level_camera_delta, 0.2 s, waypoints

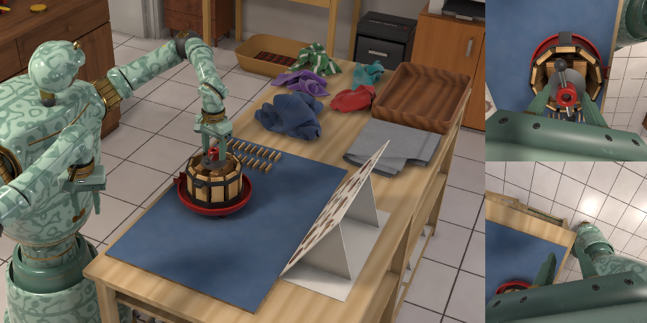R -385 1055 1296, 0 100 0, -99 0 -11, 40. L -74 1108 1641, 0 100 1, -75 0 66, 56. Base. Camera 1297, 1 57 82, 100 -1 0

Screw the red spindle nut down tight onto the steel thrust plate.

R500500500 L500485500500500500500 B500500500
